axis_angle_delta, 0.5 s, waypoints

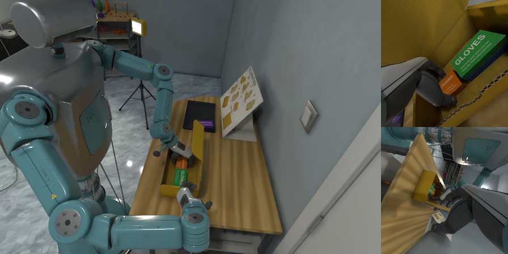R 555 -242 176, 54 63 -56, -76 65 -1, 60, tips 15 9 124, 21 84 125, 4 84 125. L 481 33 19, 0 12 -99, -100 1 0, 47, tips 15 -12 125, 21 -74 125, 4 -74 126. Base. Camera 493 -697 818, 1 79 -62, 99 7 9

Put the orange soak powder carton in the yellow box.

right position: 0.0 0.0 0.0; gripper: 6.0; thumb: 0.0 0.0 0.0; index: 0.0 0.0 0.0; middle: 0.0 0.0 0.0
left position: -0.1 1.7 8.6; rotation: -0.03 -0.02 1.00 4.3; gripper: 6.8; thumb: 0.0 1.1 0.0; index: 0.0 -1.5 0.0; middle: 0.0 -1.5 0.0
base: 0.0 0.0 0.0
